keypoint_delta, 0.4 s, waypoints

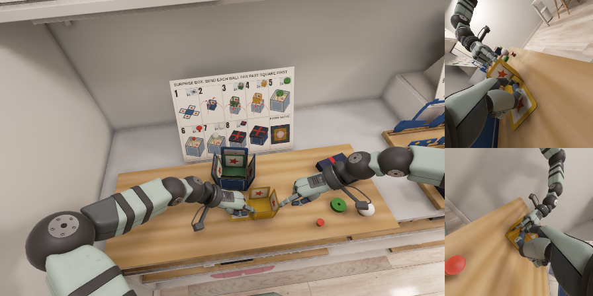R 194 644 286, -19 98 -1, -98 -19 -9, 0, tips 28 65 80, 24 97 100, 5 33 53, -9 31 49. L 14 696 275, 15 99 1, -99 15 -9, 0, tips 28 -66 79, 24 -93 101, 4 -33 53, -8 -32 49. Base. Camera 715, -4 79 61, 100 5 0

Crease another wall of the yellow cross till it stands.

R441505499547500504546508504t500500500i501498500m500500500r500500500 L501505500495500498495501499t501499500i499505503m500500500r500500501 B500500500
